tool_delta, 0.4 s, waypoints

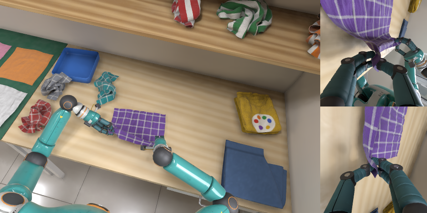R 51 987 416, -1 82 57, 0 -57 82, 0, tips 0 -4 143, 12 1 146, -12 1 145. L -174 979 470, 76 59 -27, 58 -80 -12, 0, tips 0 2 141, 12 -5 145, -12 -2 144. Base. Camera 1842, 5 84 53, 100 -6 0

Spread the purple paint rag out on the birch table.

R506460504503500500500t500524485i500478487m500480488 L471479518507494512500t500480487i500518489m500515491 B500500500
